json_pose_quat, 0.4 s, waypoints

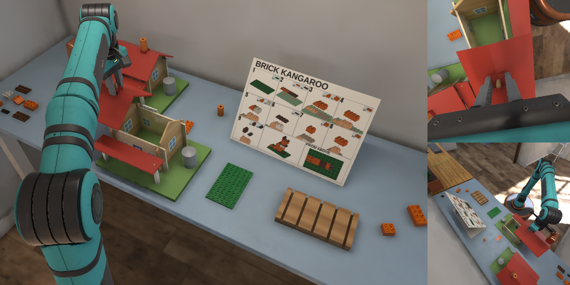R 571 456 266, 0 0 -100, -99 -14 0, 25. Base. Camera 51 -311 977, 54 41 -74, 60 -80 0
{"arm": {"position": [0.571, 0.456, 0.266], "rotation": [0.002, 0.754, -0.656, -0.001], "gripper": 0.025}, "base": [0.000, 0.000, 0.000]}

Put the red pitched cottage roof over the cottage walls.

{"arm": {"position": [0.609, 0.333, 0.253], "rotation": [0.002, 0.760, -0.650, 0.000], "gripper": 0.000}}
